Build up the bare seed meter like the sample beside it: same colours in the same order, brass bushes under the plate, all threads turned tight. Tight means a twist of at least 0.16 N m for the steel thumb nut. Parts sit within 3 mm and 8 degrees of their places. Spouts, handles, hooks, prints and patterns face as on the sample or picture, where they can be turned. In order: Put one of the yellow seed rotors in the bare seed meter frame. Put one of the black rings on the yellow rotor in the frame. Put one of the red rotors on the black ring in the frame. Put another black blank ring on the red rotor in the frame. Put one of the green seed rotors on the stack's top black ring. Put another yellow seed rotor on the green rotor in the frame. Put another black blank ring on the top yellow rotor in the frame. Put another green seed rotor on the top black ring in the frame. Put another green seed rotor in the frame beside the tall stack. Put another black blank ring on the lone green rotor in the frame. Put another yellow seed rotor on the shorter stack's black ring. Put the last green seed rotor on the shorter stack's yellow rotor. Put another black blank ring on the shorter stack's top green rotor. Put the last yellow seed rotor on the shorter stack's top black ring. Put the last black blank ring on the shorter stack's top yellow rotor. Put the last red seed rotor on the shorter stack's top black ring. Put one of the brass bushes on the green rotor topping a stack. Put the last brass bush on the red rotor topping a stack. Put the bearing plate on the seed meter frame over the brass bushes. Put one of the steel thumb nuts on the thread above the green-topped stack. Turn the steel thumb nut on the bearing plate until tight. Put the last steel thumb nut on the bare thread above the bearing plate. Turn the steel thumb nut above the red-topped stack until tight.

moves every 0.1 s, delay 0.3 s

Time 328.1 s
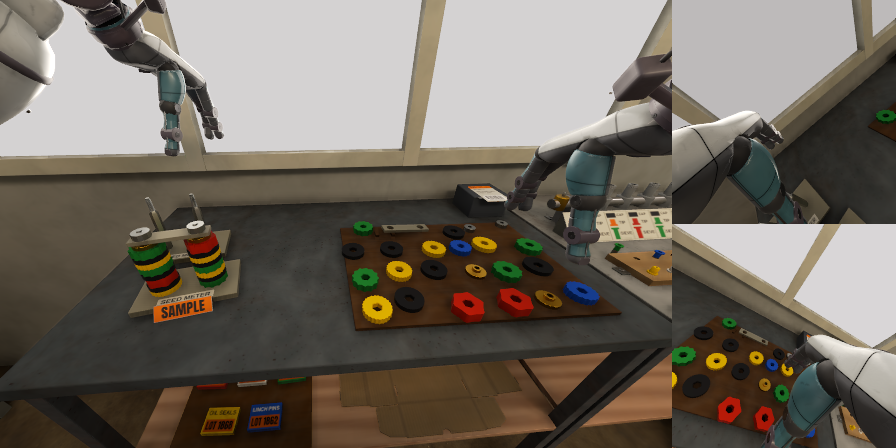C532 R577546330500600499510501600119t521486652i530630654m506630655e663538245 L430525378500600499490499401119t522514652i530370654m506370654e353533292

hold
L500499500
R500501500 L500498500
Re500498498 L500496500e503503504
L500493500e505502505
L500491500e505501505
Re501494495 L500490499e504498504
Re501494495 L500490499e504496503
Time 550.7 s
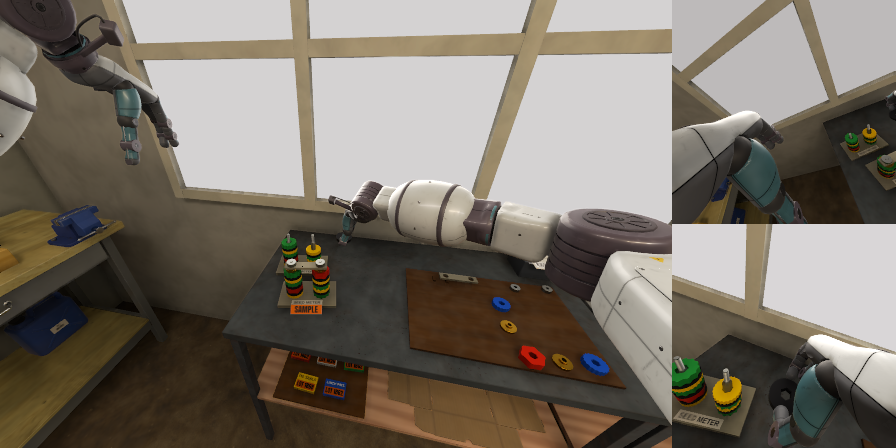C532 R507624434471596505517501598030t524523636i524592636m509556579e596555323 L400532387500600500507500400119t522514652i530370654m506370654e348551293

R491500501e491501502
R497500501e497500501
hold
hold
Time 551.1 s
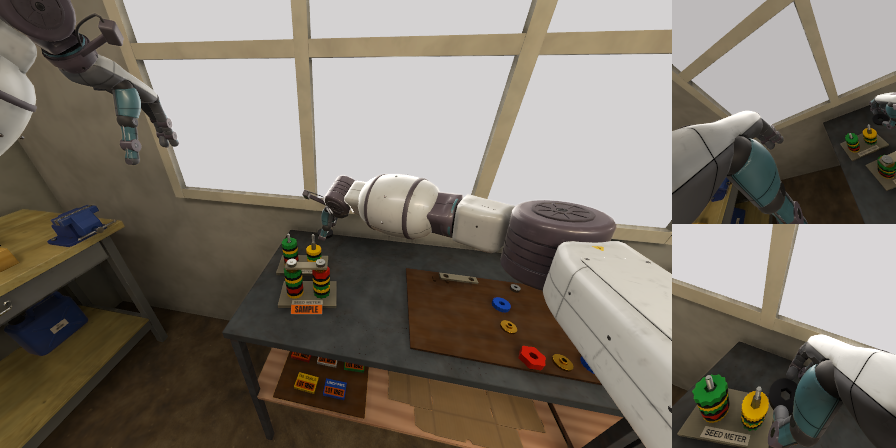C532 R489621437472596505520500598030t524523636i524592636m509556579e583554328 L400532387500600500507500400119t522514652i530370654m506370654e349552293

hold
hold
hold
hold
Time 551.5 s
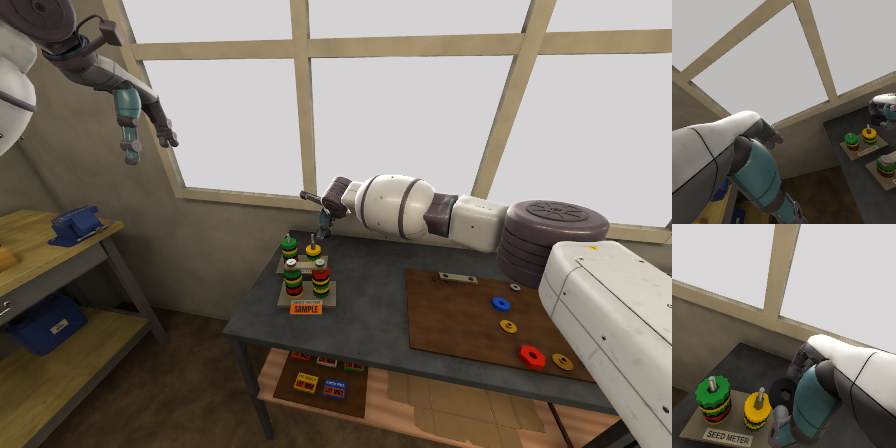C532 R488621438472596506521500598030t524523636i524592636m509556579e581554328 L400532387500600500507500400119t522514652i530370654m506370654e348552293

hold
R491500502499501500500i501491498
R482501504498501500500
R475502505497500500500t500511496
R477503505
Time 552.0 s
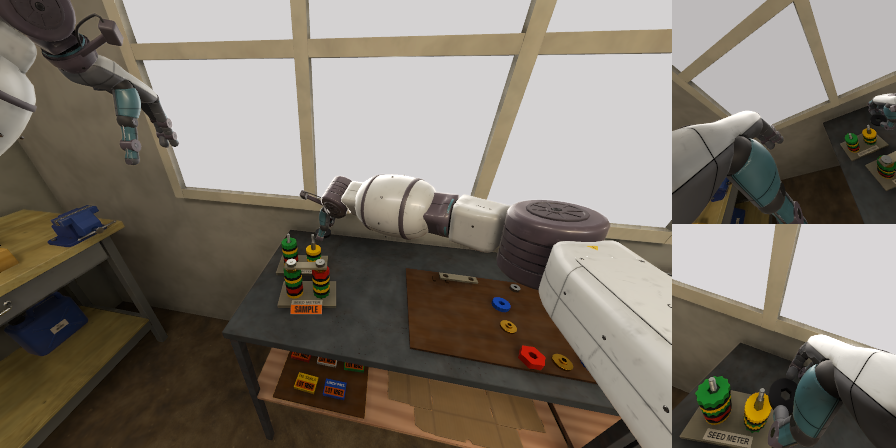C532 R488621438472596506521500598030t524523636i524592636m509556579e582554328 L400532387500600500507500400119t522514652i530370654m506370654e348552293

R484506503499500500500t500510497
R493510502
R500518501500500500500e495506500
R500522500
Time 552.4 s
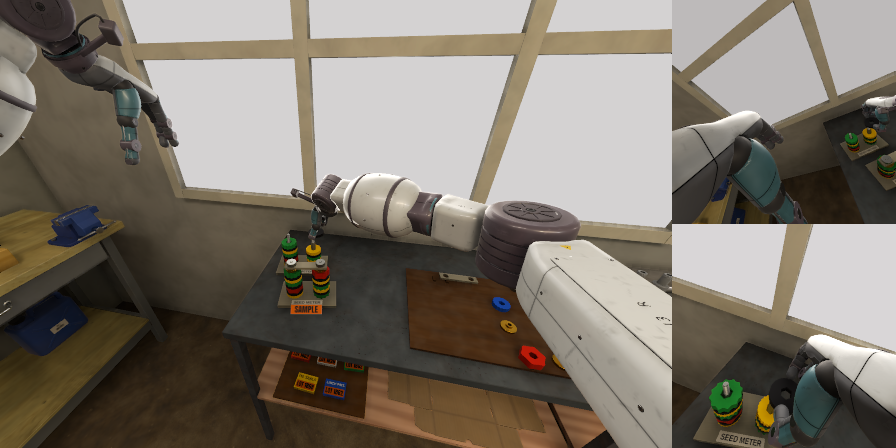C532 R481622439472596503521503598030t524524635i524593637m509556579e573556330 L400532387500600500507500400119t522514652i530370654m506370654e348552293

R500522500
R499520500
R499516500
R500516500
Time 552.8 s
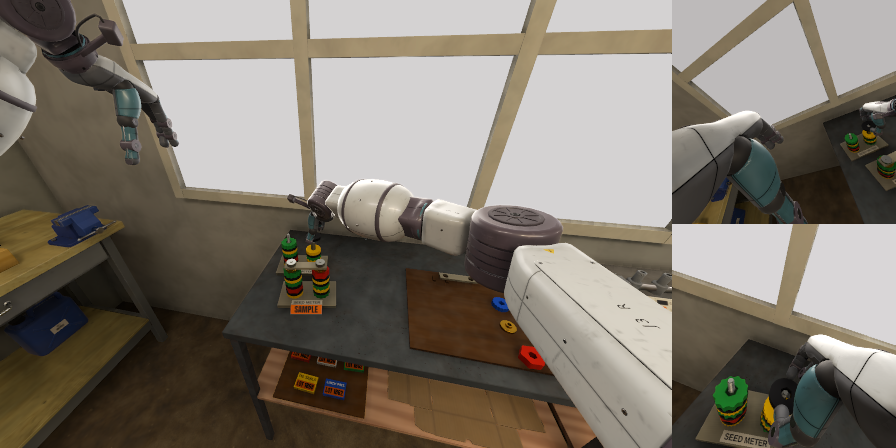C532 R478628440472596503521503598030t524524635i524593637m509556579e569558331 L400532387500600500507500400119t522514652i530370654m506370654e348552293

R501517500
R501516500
R500510500
hold
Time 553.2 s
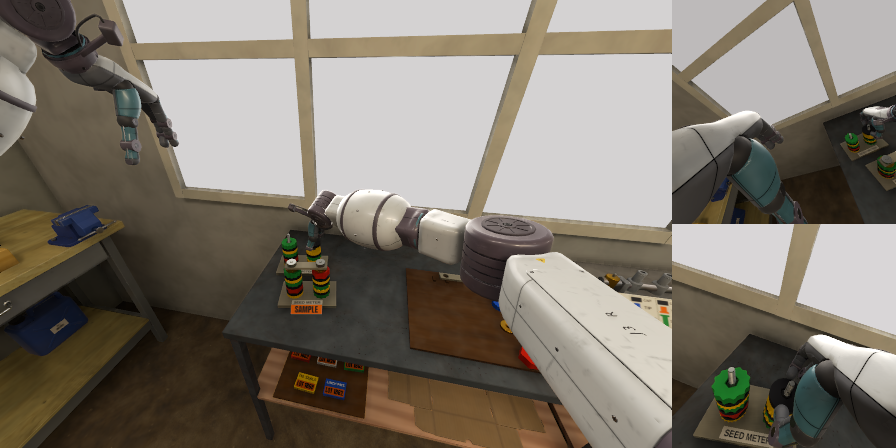C532 R478636440472596503521504598030t524524635i524593637m509556579e568563330 L400532387500600500507500400119t522514652i530370654m506370654e348552293

hold
hold
hold
Rt500505499i501496499
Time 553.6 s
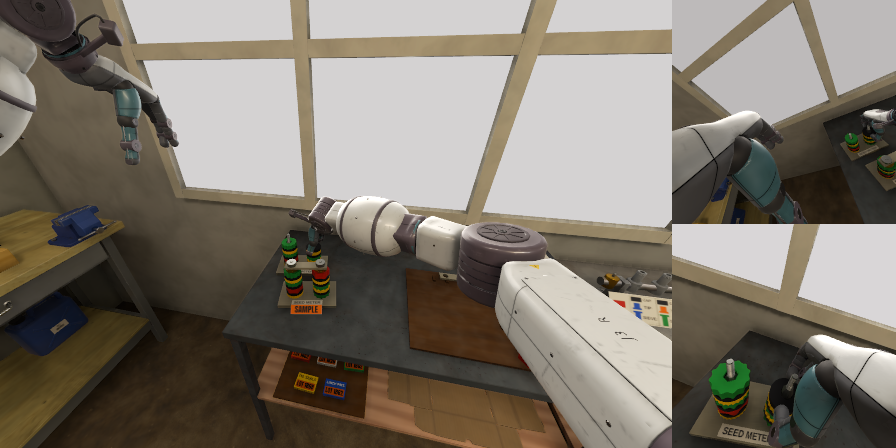C532 R478640440472596503521503598030t524524635i524593637m509556579e567565330 L400532387500600500507500400119t522514652i530370654m506370654e348552293

Rt500501500i500500501
Rt500499501i500501501
Rt499499502i499501502
Rt497498503i499502503
R500500500t498498504i499502504
Rt500494509i499501507m500500501
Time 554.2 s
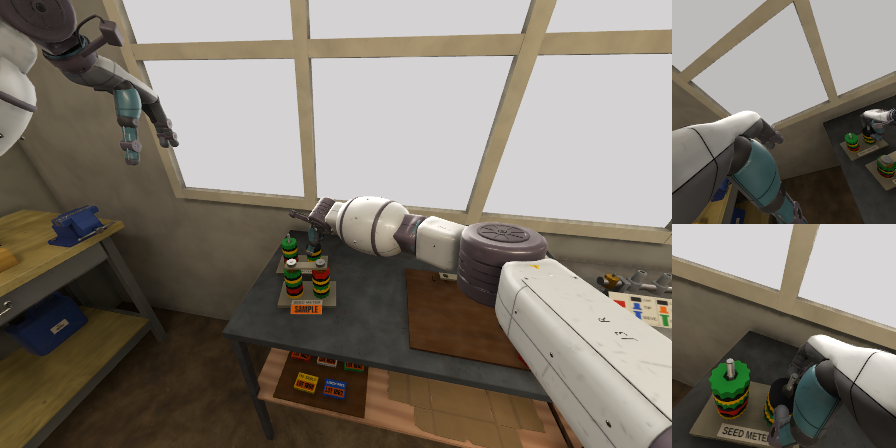C532 R478640440472596503521503598030t524524636i524593637m509556579e567565330 L400532387500600500507500400119t522514652i530370654m506370654e348552293

Rt500495508i499503508m500499506
Rt498497506i498504507m500500507
Rt499500500i499503502m500500507
Rt499500500m500500507
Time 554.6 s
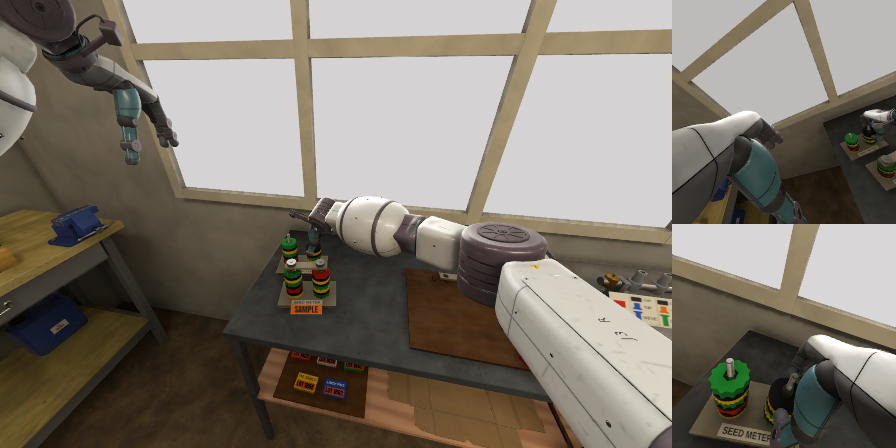C532 R478640440472596503521503598035t522520641i523596642m509556579e567565330 L400532387500600500507500400119t522514652i530370654m506370654e348552293

Rt501499500m500499506
Ri500500499m500499505
Rm500499503
hold
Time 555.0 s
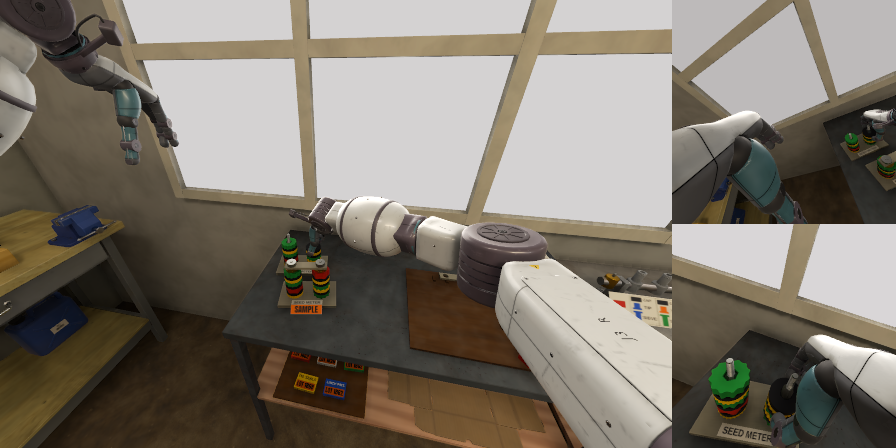C532 R478640440472596503521503598039t521518646i522600648m509556587e567565330 L400532387500600500507500400119t522514652i530370654m506370654e348552293

R500499500
R500494500e501493501
R500486500
R500472500
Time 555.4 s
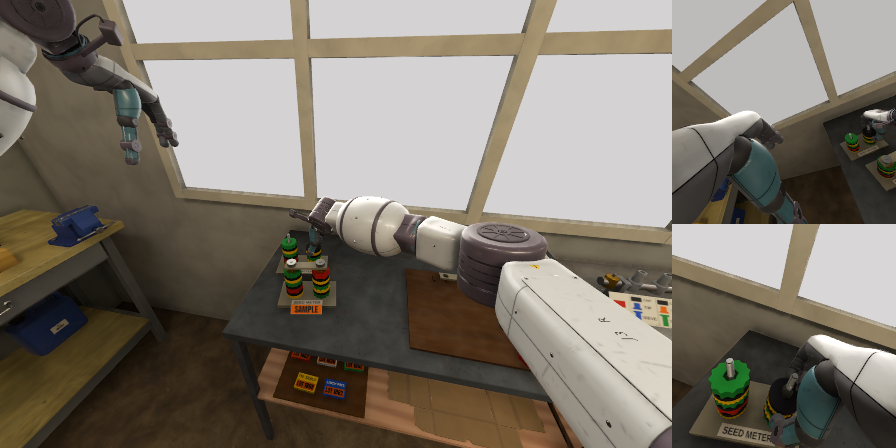C532 R478640440472596503521503598040t522516646i522600647m509554592e567565330 L400532387500600500507500400119t522514652i530370654m506370654e348552293

R500457500
R508451495t501503494i501497494e517473500
R521458485t501505497i501497500e534473496
R536472476500501500500t501513498i502487498m500500498e550480491
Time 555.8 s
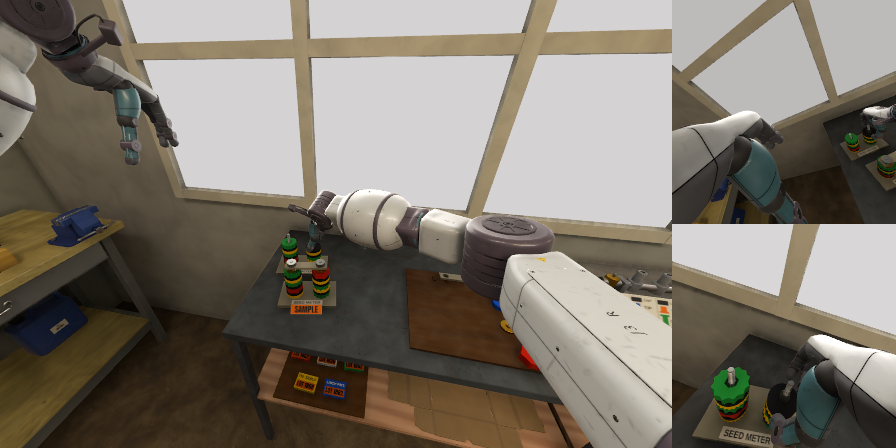C532 R478635440472596503521503598040t522516646i522600647m509554592e569562330 L400532387500600500507500400119t522514652i530370654m506370654e348552293

R546486470t501501497i501498497m500500501e559489485
R552495467499501500500t500504499i500495498m500500499e561494480
R553499466499501500500t501511497i501490497m500500497e560496477
R552502465499501500500t500497497i500504498m500500501e558498474
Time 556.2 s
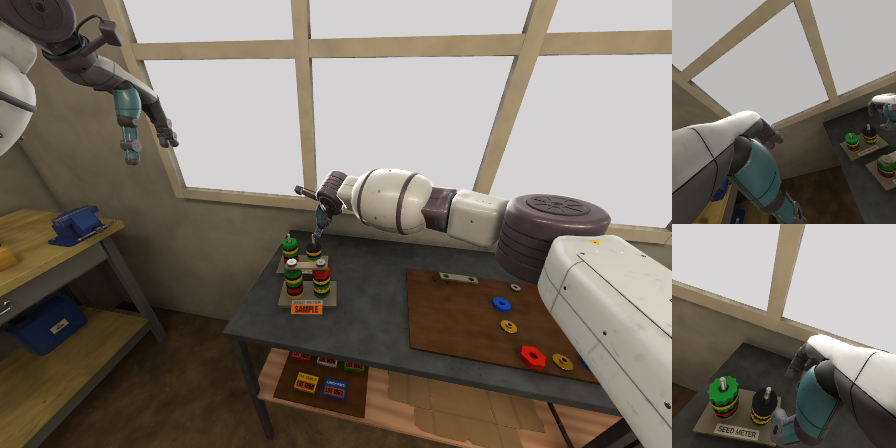C532 R485618435472596504522502598032t523522643i523595646m509554592e581552329 L400532387500600500507500400119t522514652i530370654m506370654e349552293

R551506464499501500500t500502499i500499498m499500500e555500472
R551506465t500490498i499510499m500500503e553500469
R551509465499501500500e550501468
R551513466t500495499e548503466
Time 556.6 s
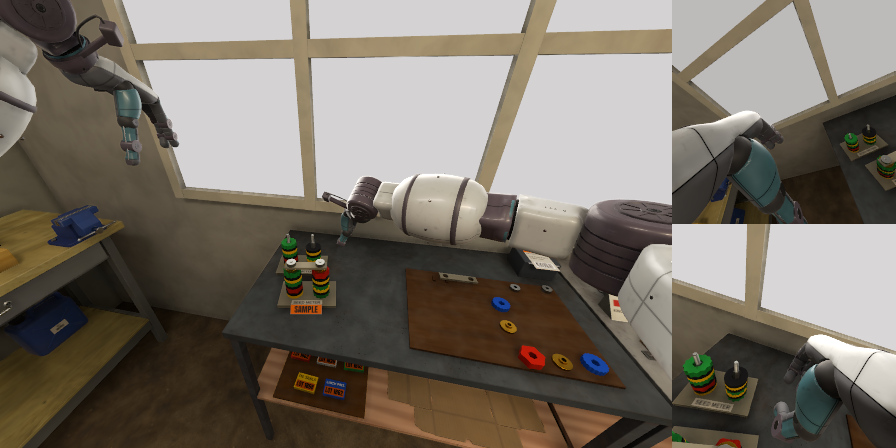C532 R508616420472596505524502597023t523528639i524589641m509554591e605550320 L400532387500600500507500400119t522514652i530370654m506370654e348552293

R551514467499501500500e545504464
R551515467e543505461
R550516466500501500500e541505459
R550517466500501500500e539504458
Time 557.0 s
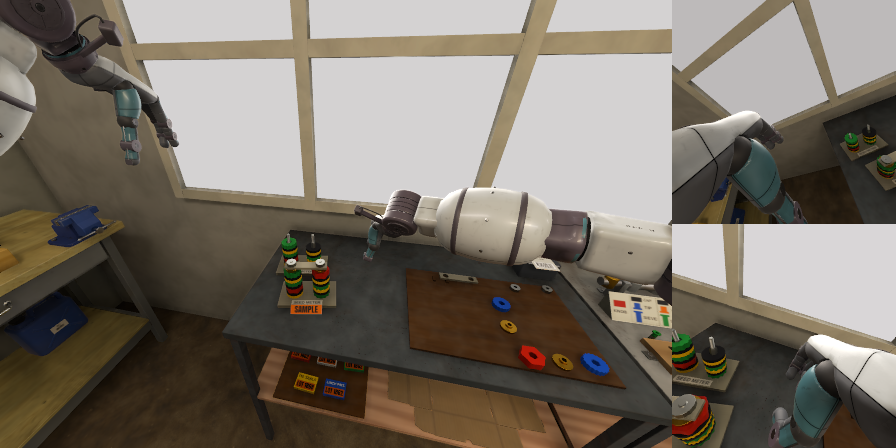C532 R528620406472596506525502597033t523521638i523595641m509554593e625551307 L400532387500600500507500400119t522514652i530370654m506370654e348552293

R549517466e537504457
R550515467499501500500e535504455
R549514467e532503453
R550514467500501500500e530501451
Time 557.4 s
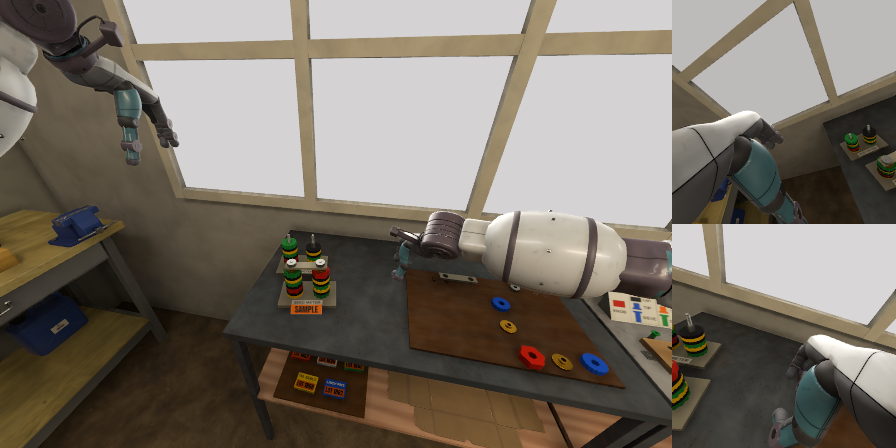C532 R546625394472596507527501596033t523521639i523596641m509554593e642553291 L400532387500600500507500400119t522514652i530370654m506370654e348552293

R549515466500502500500e527500451
R550517466e525501450
R549515468500501500500e522499450
R549515467
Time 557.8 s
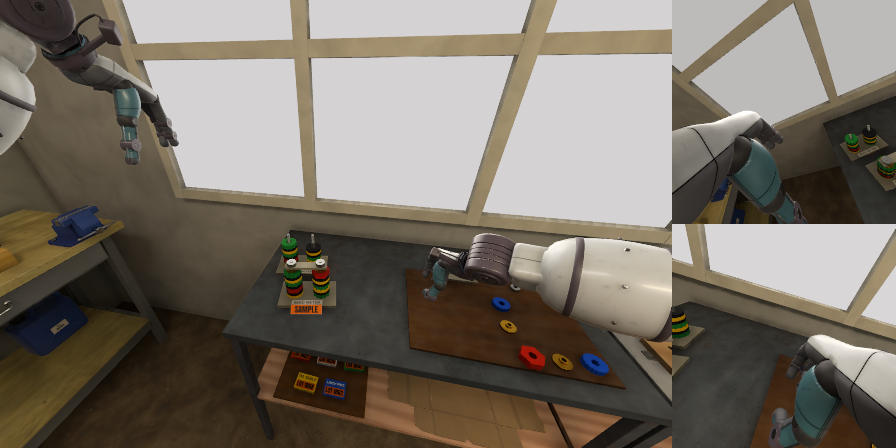C532 R568632379472596507528501596033t523521639i523596641m509554593e655554272 L400532387500600500507500400119t522514652i530370654m506370654e348552293

R549516467500501500500
R550515467500501500500
R550515467500502500500
R550515467
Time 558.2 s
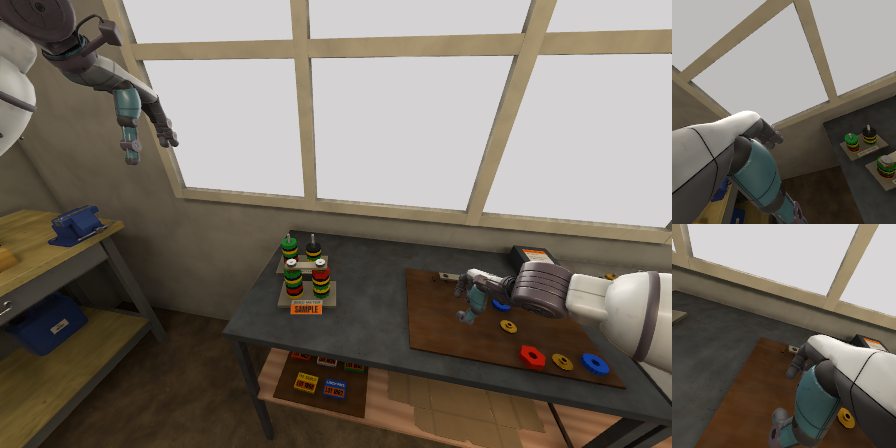C532 R588638365472596508530501596033t523521639i523596641m509554593e665554251 L400532387500600500507500400119t522514652i530370654m506370654e348552293

R549515467
R548514468500501500500
R545513470
R536511475500501500500
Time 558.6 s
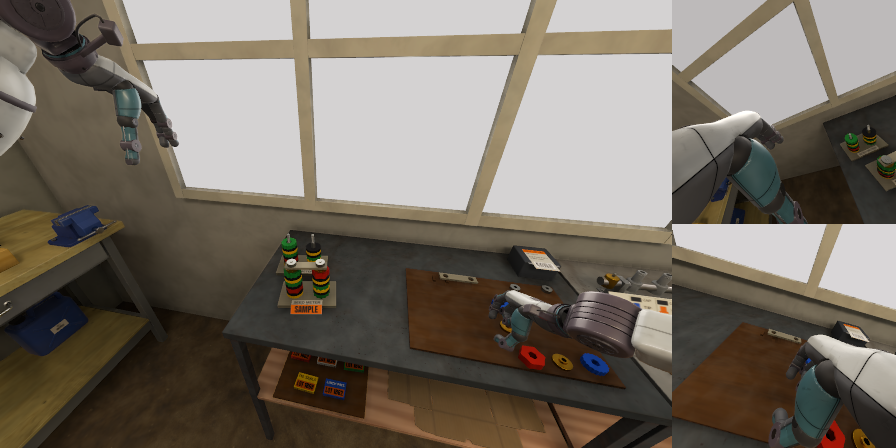C532 R608644352473596509532500595033t523521639i523596641m509554593e670553230 L400532387500600500507500400119t522514652i530370654m506370654e348552293

R524508483500501500500
R513505491
R506502497
hold
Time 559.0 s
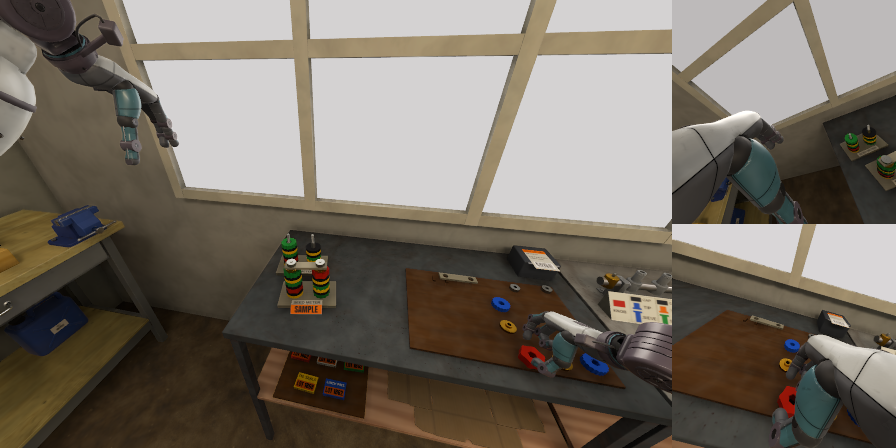C532 R625649341473596510533500595033t523521639i523596641m509554593e671551213 L400532387500600500507500400119t522514652i530370654m506370654e348552293

R501500500
hold
hold
hold
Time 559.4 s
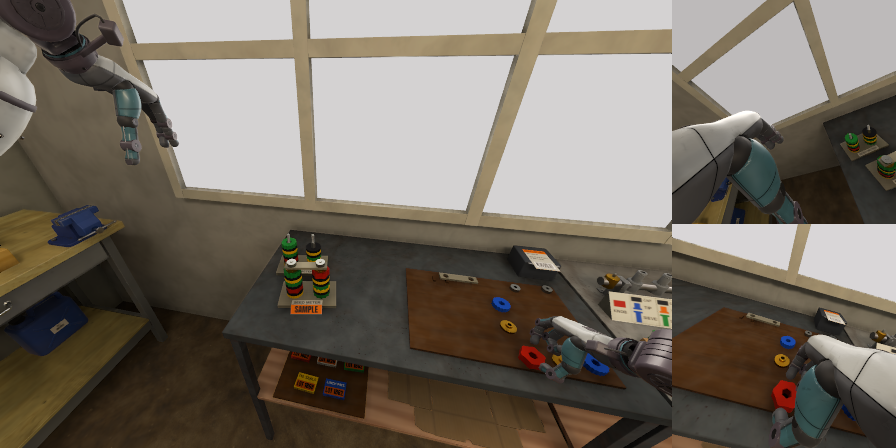C532 R627649339472596510533500594033t523521639i523596641m509554593e671550210 L400532387500600500507500400119t522514652i530370654m506370654e348552293

hold
R502505506
R505511510
R506515512
R505515510
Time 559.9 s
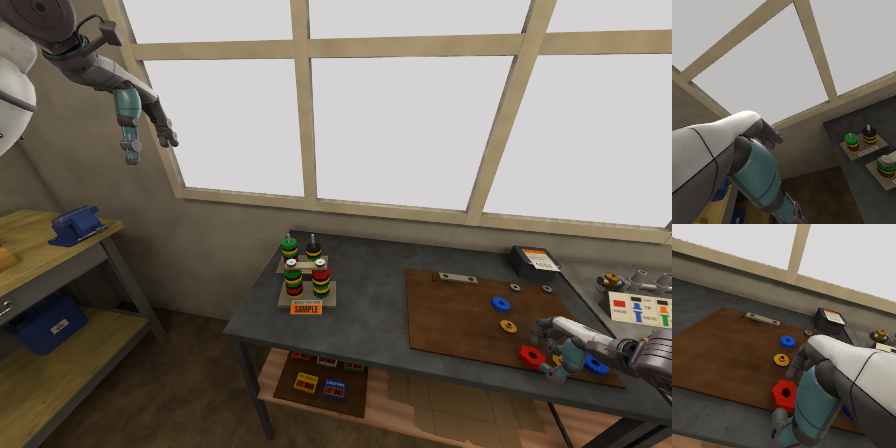C532 R627650339473596510533500594033t523521639i523596641m509554593e671550210 L400532387500600500507500400119t522514652i530370654m506370654e348552293

R503514506
R501513502
R500508500
hold
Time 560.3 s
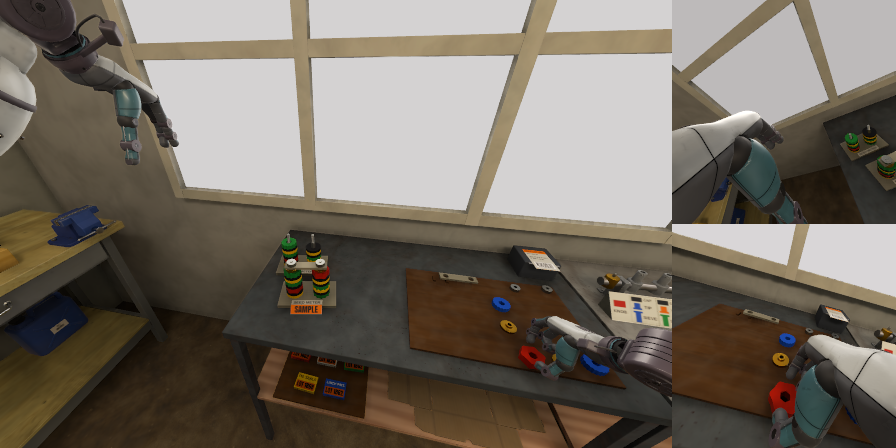C532 R629655343472596509533500594033t523521639i523596641m509554593e671552215 L400532387500600500507500400119t522514652i530370654m506370654e348552293

hold
Rt501502496i501498497
Rt501505495i501495495
hold
Ri501496498
Rt500498502i500501500
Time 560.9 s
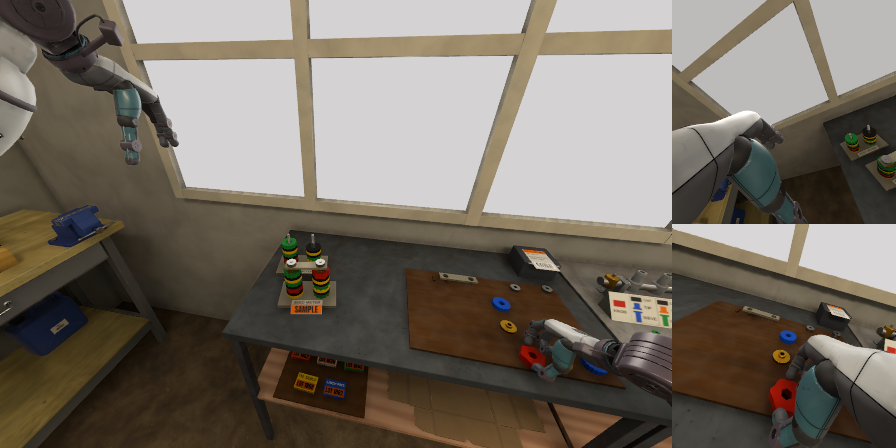C532 R630658344473596510533500594033t523521638i523595640m509554593e671553217 L400532387500600500507500400119t522514652i530370654m506370654e348552293

Rt500502502i501496499m500500498
Rt500507500i501492498m500499496
Rt501511497i502489496
Rm500500496
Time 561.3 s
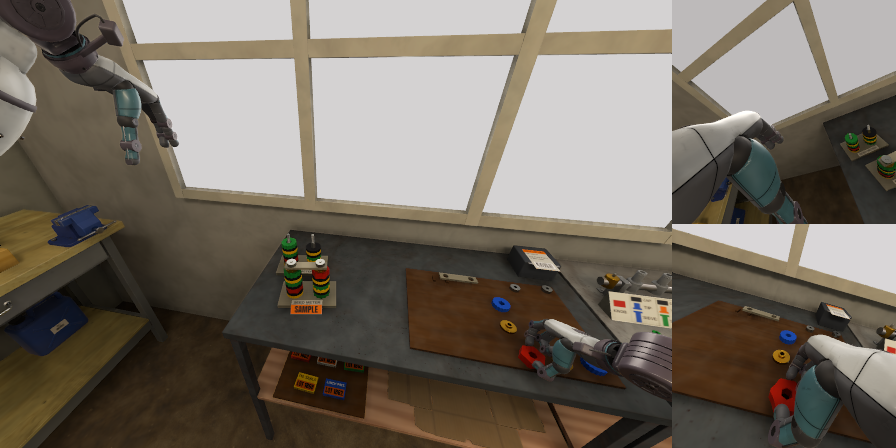C532 R630658344473596510533500594028t524525634i524592636m509554593e671553217 L400532387500600500507500400119t522514652i530370654m506370654e348552293

Rm500500496
Rt500511497m500500496
R500499500m500500496
Rm500500496
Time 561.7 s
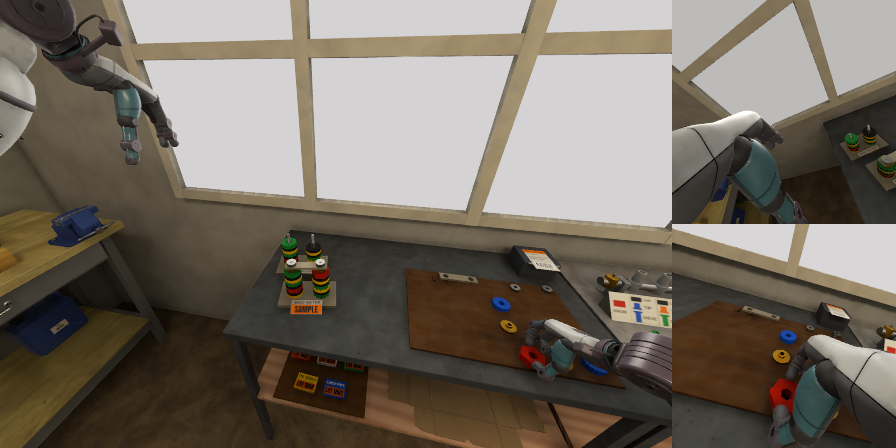C532 R630658344473596510533500594028t524524636i525591636m509553589e671553217 L400532387500600500507500400119t522514652i530370654m506370654e348552293

hold
Rm500500496
hold
hold
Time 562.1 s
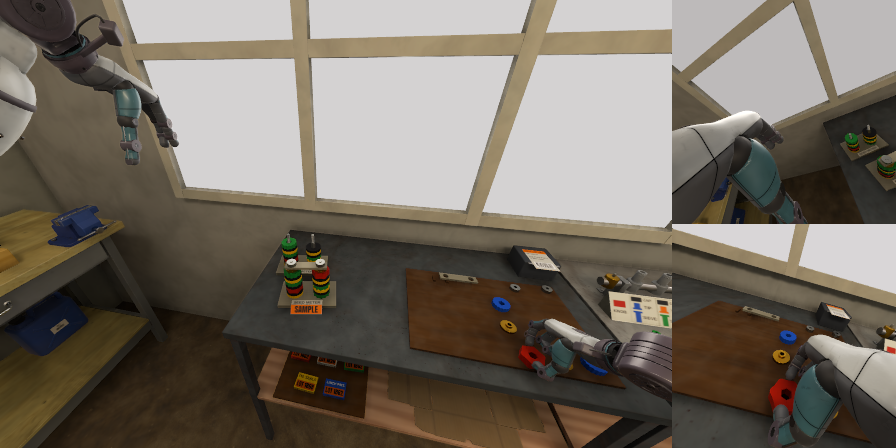C532 R630658344473596510533500594028t524524636i525591636m509554584e671553217 L400532387500600500507500400119t522514652i530370654m506370654e348552293

R500493500m500502498
R498486501
R489478507
R477475515e500496512
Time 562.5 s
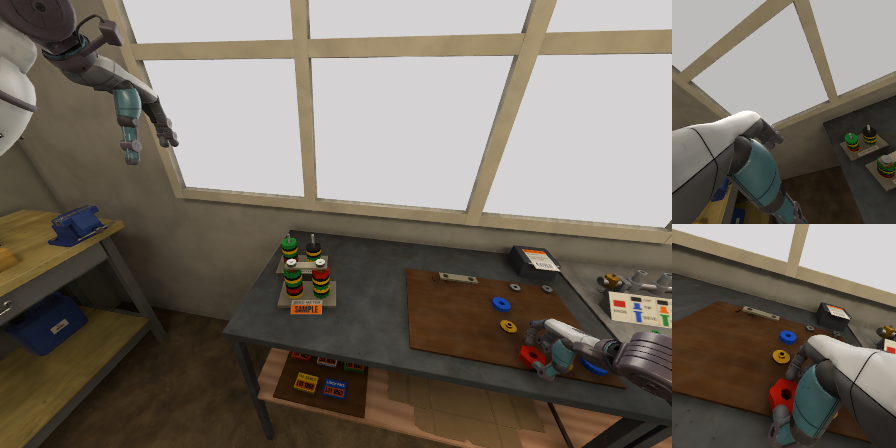C532 R630658344473596510533500594028t524524636i525591636m509554580e671553217 L400532387500600500507500400119t522514652i530370654m506370654e348552293

R465476524
R457479529500499500500
R452484531
R452485532500498500500
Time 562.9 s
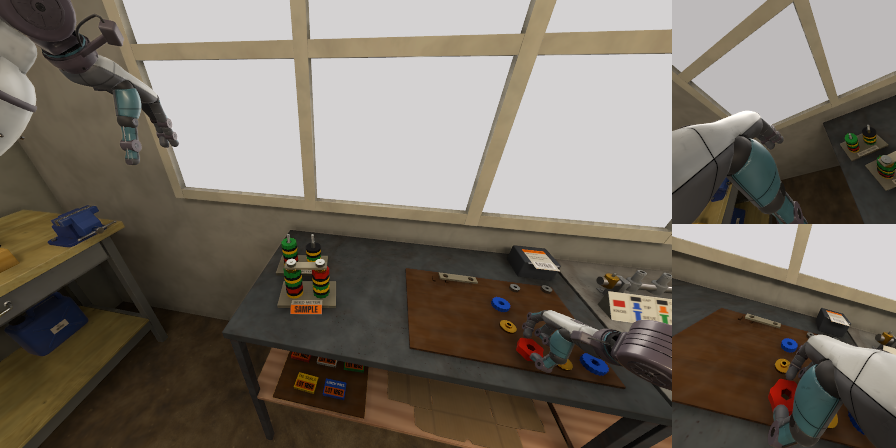C532 R625651347472596510533500594029t524524636i525591636m509556579e671552218 L400532387500600500507500400119t522514652i530370654m506370654e348552294

R452485532e491502547
R452485531
R452484532500499500500
R452485532
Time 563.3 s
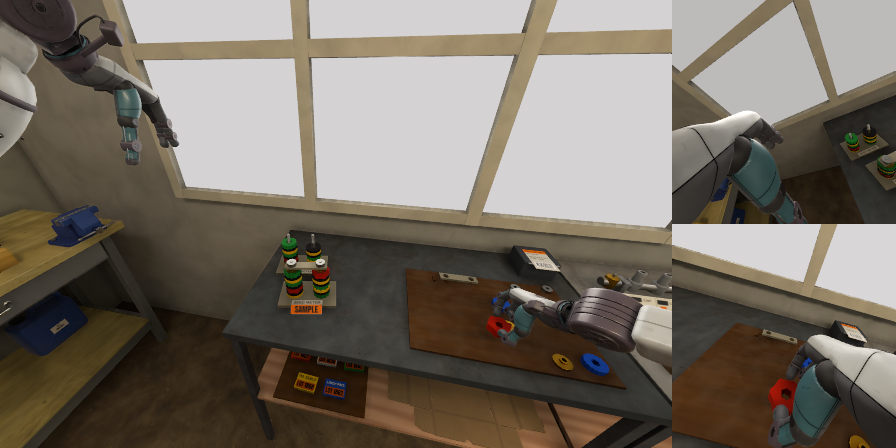C532 R608643358472596509532500595029t524524636i525591636m509556579e669553233 L400532387500600500507500400119t522514652i530370654m506370654e348552293

R452485532500498500500e482501548
R452485531e480499548
R452485531e478498548
R452486531501499500500e475499547
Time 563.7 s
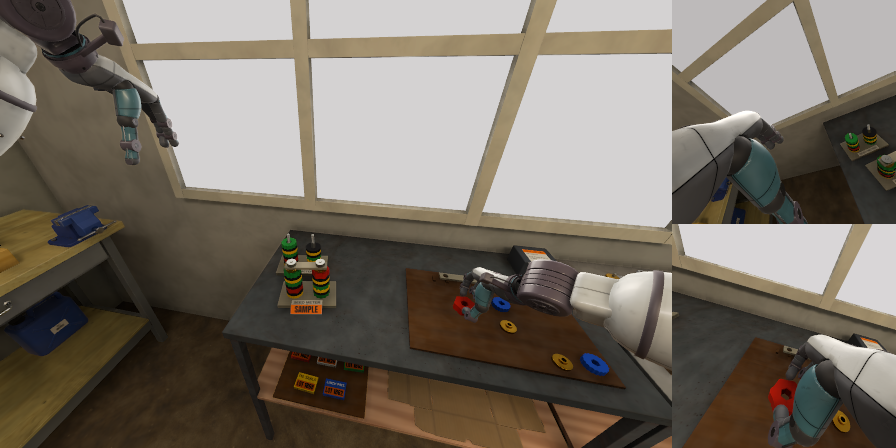C532 R588637371472596508530500595029t524524636i525591636m509556579e664554252 L400532387500600500507500400119t522514652i530370654m506370654e348552293

R452485532e473499546
R452484532501498500500e471498545
R452487531e469498544
R453484532500499500500e467497542
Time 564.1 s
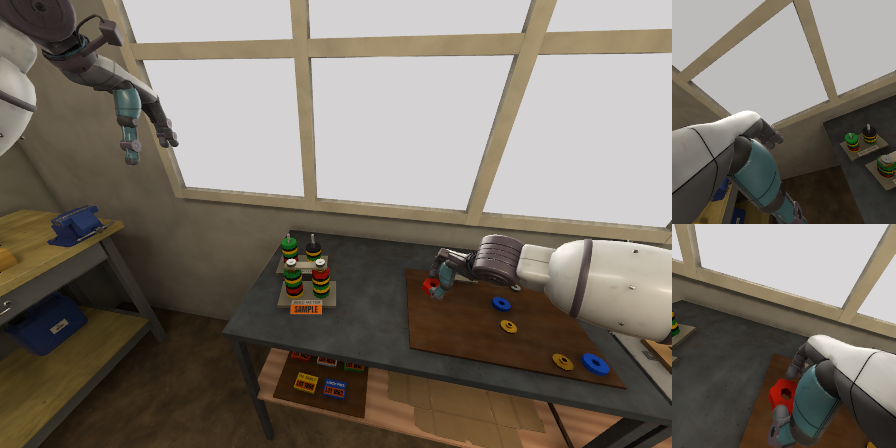C532 R569631384472596508529500596029t524524636i525591636m509556579e655554272 L400532387500600500507500400119t522514652i530370654m506370654e348552293

R452484531500499500500e464495541
R452486530e463496539
R452486531501499500500e461496538
R452484532501499500500e460496536
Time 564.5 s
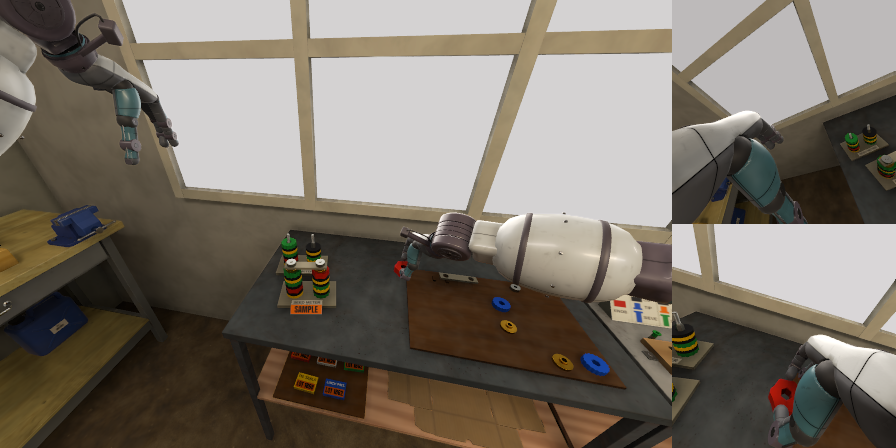C532 R550625397472596508527500596029t524524636i525591636m509556579e643552290 L400532387500600500507500400119t522514652i530370654m506370654e348552293

R452486532501499500500e458496534
R452486531501499500500e456496532
R452488531501499500500e454496530
R452490532500499500500e451498529
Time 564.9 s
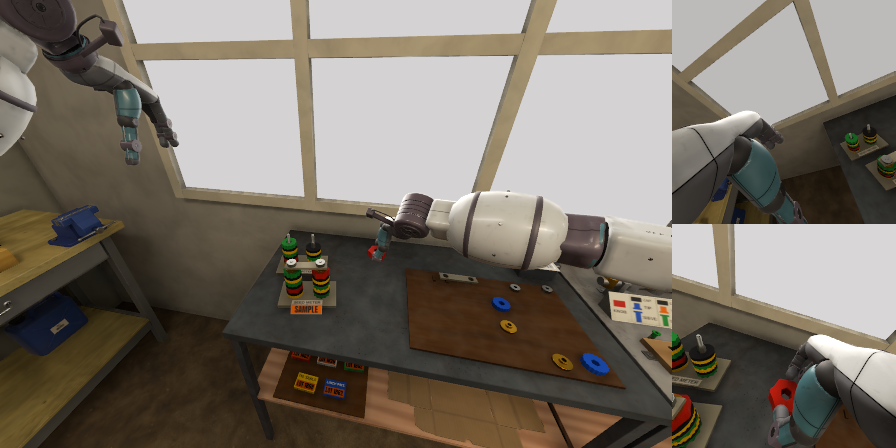C532 R530620410472596507525501597029t524524636i525591636m509556579e627551305 L400532387500600500507500400119t522514652i530370654m506370654e348552293

R451494532501499500500e449500527
R451498532501499500500e447502524
R455506529501499500500e449506520
R462512526501499500500e454510516
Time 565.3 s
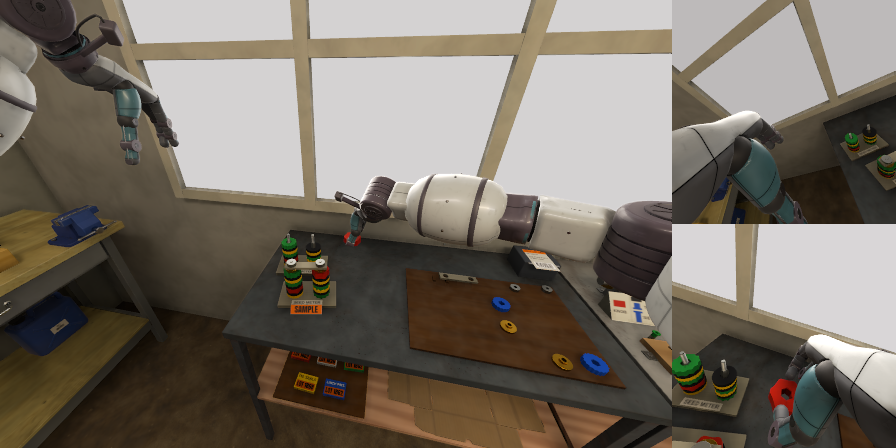C532 R511615422472596506524501597029t524524636i525591636m509556579e608549318 L400532387500600500507500400119t522514652i530370654m506370654e348552293

R474514518e467510510
R484510511
R494503506
R498502501
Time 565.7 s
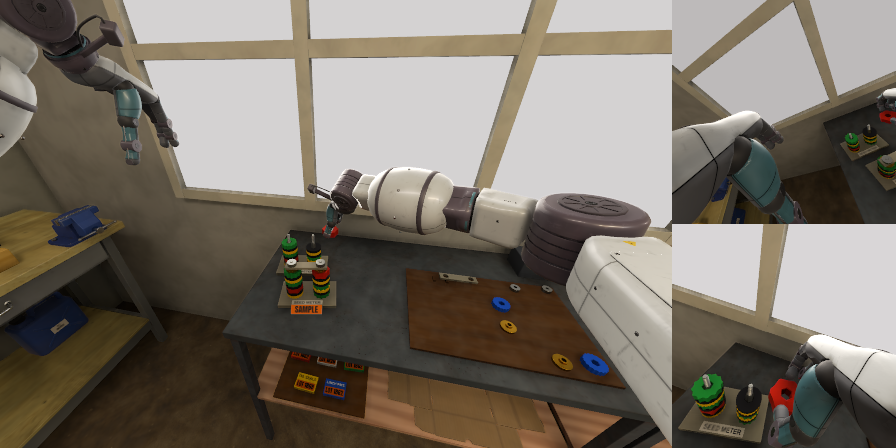C532 R493616434471596505522501598029t524524636i525591636m509556579e588551327 L400532387500600500507500400119t522514652i530370654m506370654e348552293

R501501500
hold
R500501501
hold
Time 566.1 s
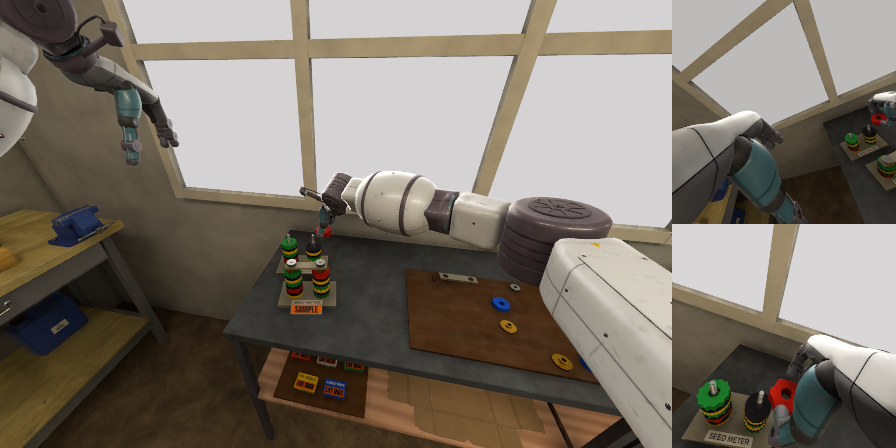C532 R488619438472596506522500598029t524524636i525591636m509556579e582553329 L400532387500600500507500400119t522514652i530370654m506370654e348552293

R500500500
hold
hold
hold
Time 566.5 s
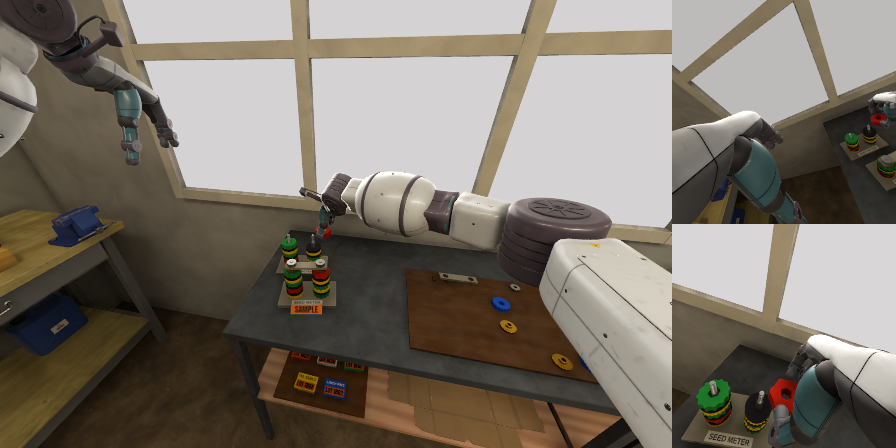C532 R488619438471596506522500598029t524524636i525591636m509556579e582553329 L400532387500600500507500400119t522514652i530370654m506370654e348552293

R490500503499500500500t501511497i501491497
R479501505498500500500
R472502505t501510497
R476505505499501500500i501492497
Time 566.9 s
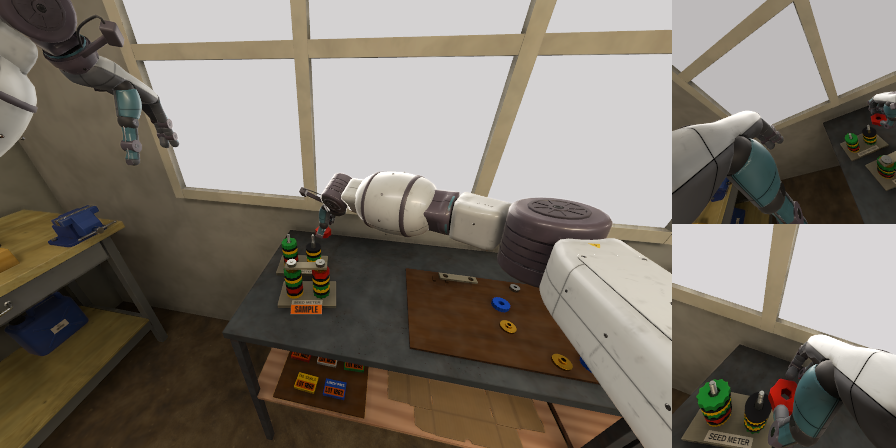C532 R488619438471596506522500598029t524524636i525591636m509556579e582553329 L400532387500600500507500400119t522514652i530370654m506370654e348552293

R486510504e483503503
R495516502t500509497e491505502
R501520501
R501523499500500500500
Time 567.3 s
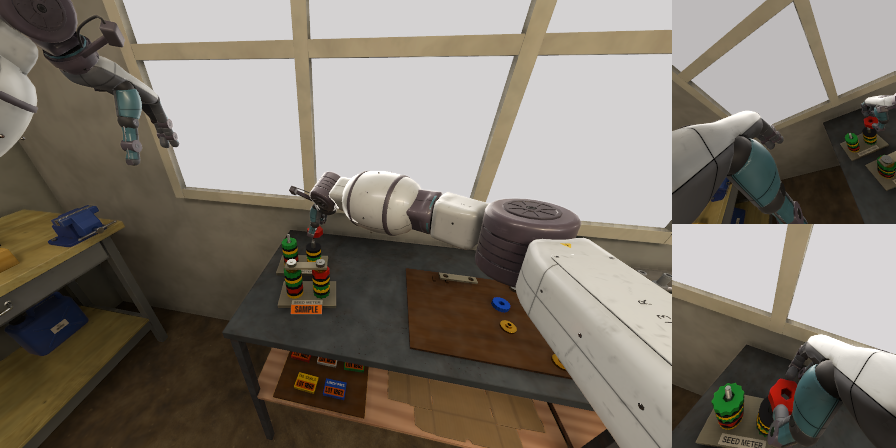C532 R479620440471596504522502598029t525524636i525591636m509556579e573555330 L400532387500600500507500400119t522514652i530370654m506370654e348552293

R500520500
R499517500
R499515500
R500513500
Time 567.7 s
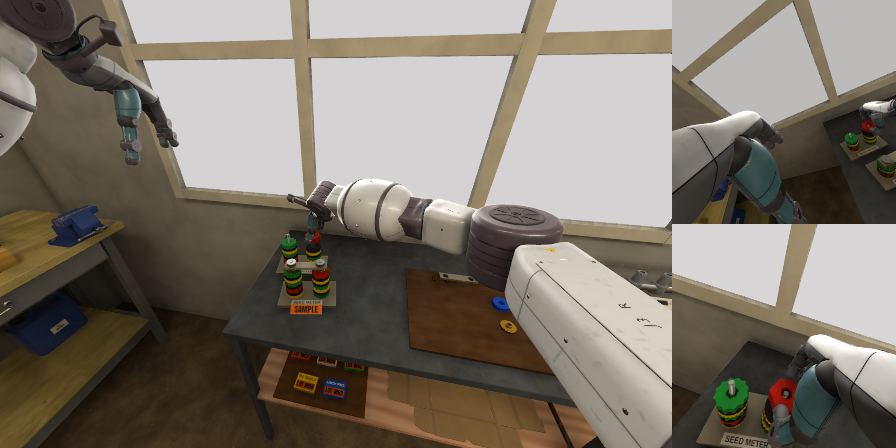C532 R478627440471596504522503597029t525524635i525591636m509556579e569558331 L400532387500600500507500400119t522514652i530370654m506370654e348552293

R501509499
hold
hold
hold
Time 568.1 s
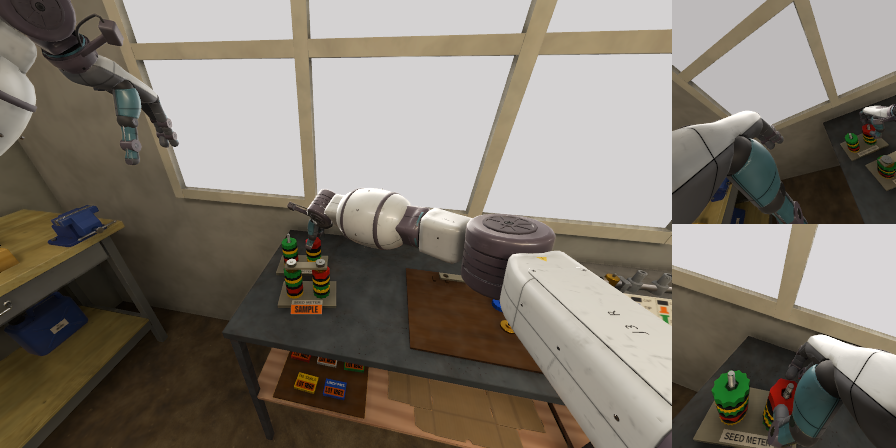C532 R478634440471596504522503597029t525525635i525592636m509556579e569562330 L400532387500600500507500400119t522514652i530370654m506370654e348552293

Rt500506498i500494498
Rt500502500i500498500
R500500500t500500501i500500501
Rt500499502i500501502
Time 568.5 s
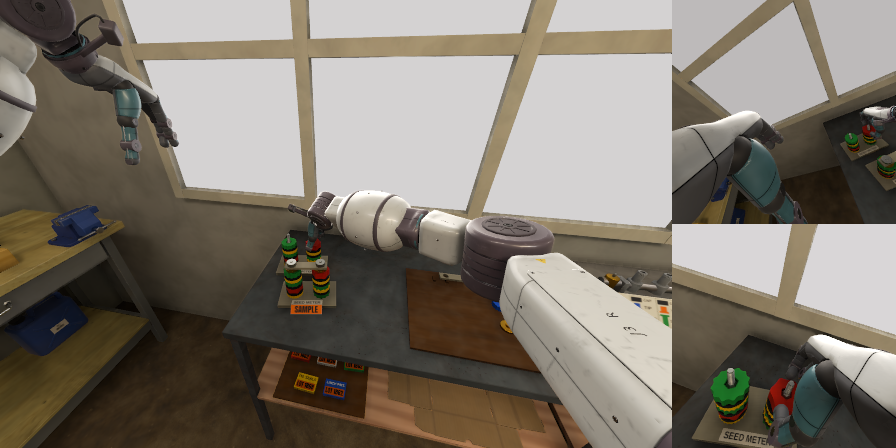C532 R478635440471596504522502597029t525525635i525592636m509556579e569562330 L400532387500600500507500400119t522514652i530370654m506370654e348552293

Rt499499502i500501503
Rt499498503i499502503
Rt499496506i499503506
Rt497497506i498504507
